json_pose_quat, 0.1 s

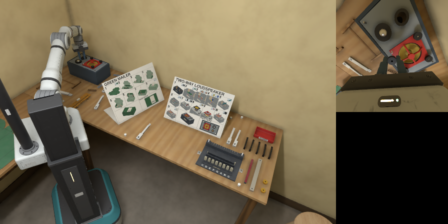R 740 -276 988, -1 0 -100, 9 -100 0, 23. Base. Camera -1058 -98 2012, 64 -35 -68, -44 -90 5
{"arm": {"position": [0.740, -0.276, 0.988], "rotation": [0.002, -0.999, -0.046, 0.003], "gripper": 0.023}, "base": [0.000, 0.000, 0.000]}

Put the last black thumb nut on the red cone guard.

{"arm": {"position": [0.742, -0.276, 0.988], "rotation": [0.001, -0.999, -0.046, 0.001], "gripper": 0.000}}
